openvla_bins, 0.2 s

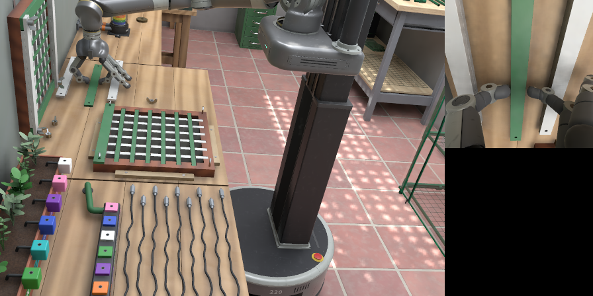R -474 -242 1766, -10 84 54, 99 2 14, 30, tips 0 -28 158, 30 124 158, 0 25 160, -30 122 160. Base. Camera 1600, 13 -83 -54

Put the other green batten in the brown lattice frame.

128 129 129 128 128 128 50 128 128 128 128 128 128 128 128 128 128 128 128 128 128 128
